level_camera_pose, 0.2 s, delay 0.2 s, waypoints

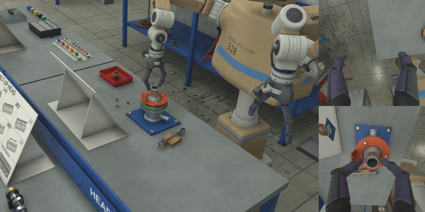R 27 783 1406, 0 100 0, 77 0 64, 43, tips 0 -30 146, 0 30 147. L 350 579 851, 0 100 0, -50 0 87, 126, tips 0 75 146, 0 -74 147. Base. Camera 961, 3 53 85, 100 -6 0
R507696602500600500577500564043t500500500i500500500 L587645463500600500450500587126t500500500i500500500 B500500500

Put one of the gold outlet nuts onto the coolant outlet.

R495704614500600501567499574021t500510500i500490500 B500501500
